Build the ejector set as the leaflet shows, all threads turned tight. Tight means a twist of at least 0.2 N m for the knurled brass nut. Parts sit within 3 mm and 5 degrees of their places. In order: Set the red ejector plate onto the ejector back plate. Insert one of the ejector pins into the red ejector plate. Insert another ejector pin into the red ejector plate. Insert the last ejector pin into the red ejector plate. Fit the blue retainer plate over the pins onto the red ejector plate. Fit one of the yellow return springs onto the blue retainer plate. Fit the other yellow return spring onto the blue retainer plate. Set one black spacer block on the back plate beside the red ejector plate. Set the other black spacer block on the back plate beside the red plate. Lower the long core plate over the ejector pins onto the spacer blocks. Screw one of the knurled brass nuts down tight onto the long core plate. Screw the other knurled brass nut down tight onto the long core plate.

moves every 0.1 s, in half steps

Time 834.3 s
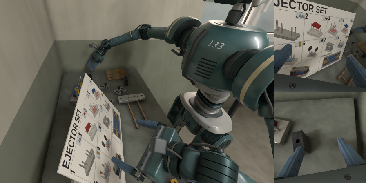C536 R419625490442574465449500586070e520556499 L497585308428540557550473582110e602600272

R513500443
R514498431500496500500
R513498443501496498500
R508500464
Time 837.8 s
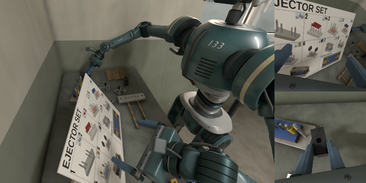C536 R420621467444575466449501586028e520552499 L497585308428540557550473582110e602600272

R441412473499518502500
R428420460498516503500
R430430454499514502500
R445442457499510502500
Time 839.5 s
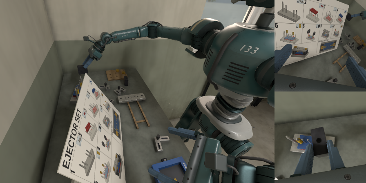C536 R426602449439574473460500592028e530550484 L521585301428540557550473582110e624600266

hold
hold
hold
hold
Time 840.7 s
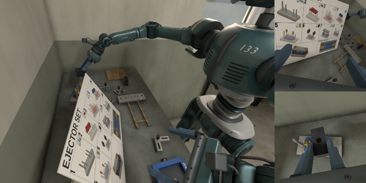C536 R425602439438575478467501594028e528550482 L520585301428540557550473582110e625600266

R494490411499520502500
R496494412499524502500
R496500412499526502500
R496510422499526502500
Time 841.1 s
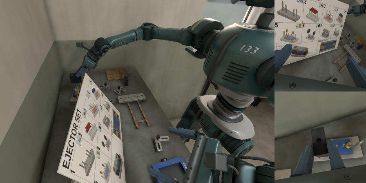C536 R423602423435575488482500598028e520550472 L520585301428540557550473582110e625600266

R498522447499518502500
R500528476499510502500e486508475
R501520496
hold
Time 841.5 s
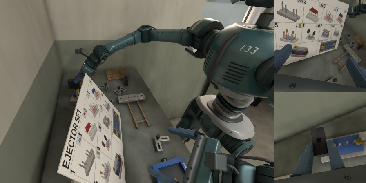C536 R423608416434575494491500600028e516552466 L520585301428540557550473582110e625600266

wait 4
R500494500
hold
R500494500
hold
hold
hold
R498496499
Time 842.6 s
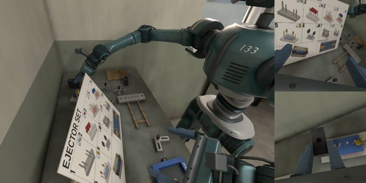C536 R422607416434575494491500600028e516552466 L520585301428540557550473582110e625600266

R498502499
R501508498
R503512500
R502508501
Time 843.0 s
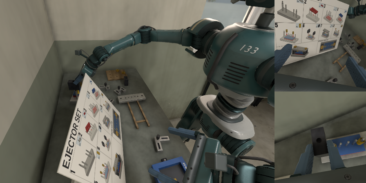C536 R422610416434575494491500600028e516553465 L520585301428540557550473582110e625600266

hold
hold
R501496498
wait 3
R502512501
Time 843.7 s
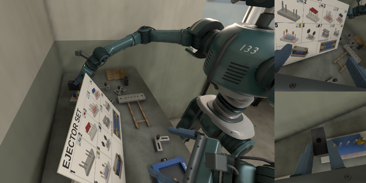C536 R422610416434575494491500600028e516553465 L520585301428540557550473582110e625600266

R502528501
R502538501
R501536498
R501536498
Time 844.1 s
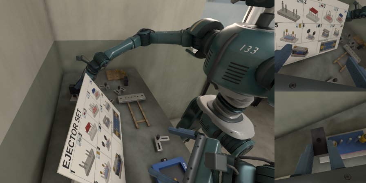C536 R422617416434575494491500600028e516557463 L520585301428540557550473582110e625600266

R503538500
R502536501
R502534501
R500522500
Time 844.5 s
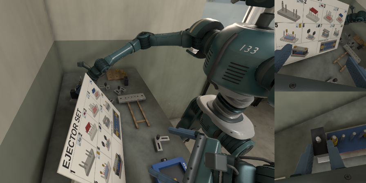C536 R422626416434575494491500600028e516561461 L520585301428540557550473582110e625600266

R500514500500502500510
R501504498500500500505
R503502500500500500500
hold
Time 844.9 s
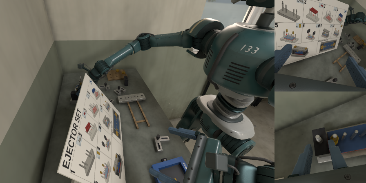C536 R422628416434575494491500600033e516562461 L520585301428540557550473582110e625600266

hold
hold
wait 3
R500502500
hold
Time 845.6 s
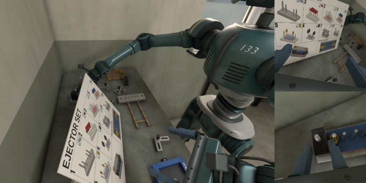C536 R422629416434575494491500600033e516562461 L520585301428540557550473582110e625600266

hold
hold
R500488500
R500474500
R500458500e498472510
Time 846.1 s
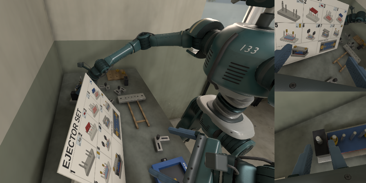C536 R422625416434575494491500600033e516561461 L520585301428540557550473582110e625600266

R502448501500502500500e498472510
R504444508500512500500e501474513
R509448511501522498500
R516462519500530497500
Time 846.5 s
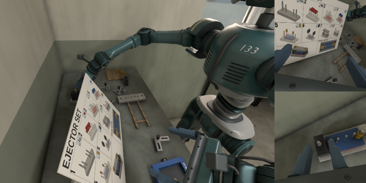C536 R424614417434575501502500600033e516555464 L520585301428540557550473582110e625600266

R523472526500534497500
R534484536500536497500
R541484539500536497500
R548488543500536497500
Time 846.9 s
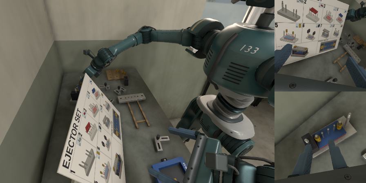C536 R432610425438577517528500596033e517554467 L520585301428540557550473582110e625600266

R554488548500538497500
R562492555500538497500
R568496557500536497507
R573500560500536497500e527492538
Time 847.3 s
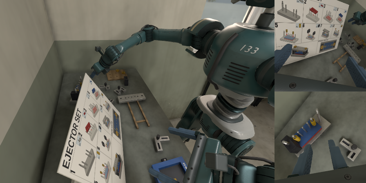C536 R445608436446578533552500585038e521553473 L520585301428540557550473582110e625600266

R576502563500536497522e530488541
R581504566500538497500
R582506567498538496521
R582510567498536496500
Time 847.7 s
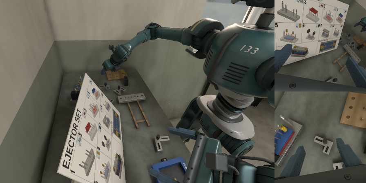C536 R462609449458579545573500568068e529551482 L520585301428540557550473582110e625600266

R582514564498536496500
R579518562500538497500
R575522557500538497500
R568526552498538499500
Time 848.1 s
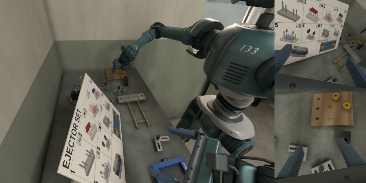C536 R479613462473580554589499546069e537551489 L520585301428540557550473582110e625600266

R563530546497536498500
R554534538497536498500
R543536530498534499500
R526542518498524499500
